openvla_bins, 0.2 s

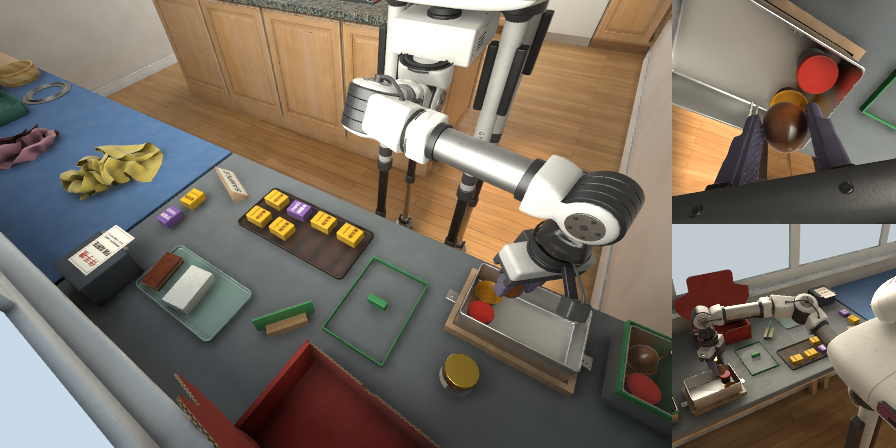R 298 105 551, 4 55 84, -99 14 -4, 38. Base. Camera 1470, -7 -65 -75

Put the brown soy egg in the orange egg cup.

128 127 132 128 128 128 81 128 128 128
